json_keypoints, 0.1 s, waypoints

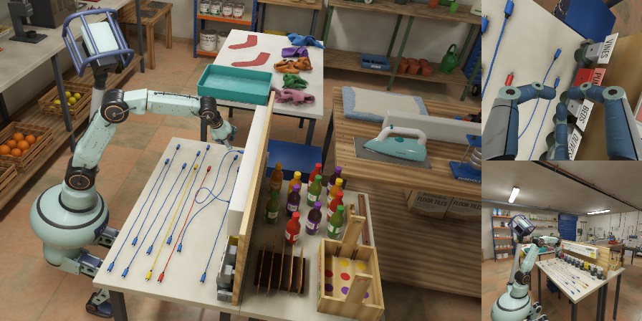R 568 242 149, 32 39 -86, 95 -15 28, 20, tips 0 -18 132, 15 9 133, -16 9 133. Base. Camera 792 -1214 1165, -9 79 -60, 98 17 8
{"arm": {"points": [529.7, 194.9, 252.6, 548.5, 244.9, 143.3, 586.8, 238.8, 154.5], "thumb": [0.0, -18.3, 132.4], "index": [15.4, 9.2, 132.9], "middle": [-15.9, 9.0, 132.6]}, "base": [0.0, 0.0, 0.000]}

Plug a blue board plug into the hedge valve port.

{"arm": {"points": [569.2, 234.6, 171.4, 565.9, 294.1, 65.2, 604.8, 302.5, 76.9], "thumb": [0.0, -18.1, 133.0], "index": [15.9, 9.7, 132.8], "middle": [-15.8, 9.0, 132.7]}, "base": [0.0, -0.2, 0.000]}
